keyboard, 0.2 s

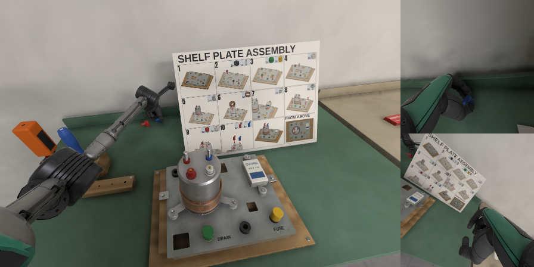R 420 156 175, 0 100 0, -7 0 100, 10, tips 18 29 107, 17 65 108, 6 44 74, -10 40 66, -22 39 59. L -207 470 640, 19 97 14, 61 0 -79, 11, tips 16 -34 124, 23 -60 125, 6 -59 125, -10 -41 57, -22 -41 52. Base. Head 16 34. Camera 493, -2 66 75, 100 4 0

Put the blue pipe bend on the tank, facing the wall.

L> a7 r20 s11 e3 x11 ring 0 -1 -1
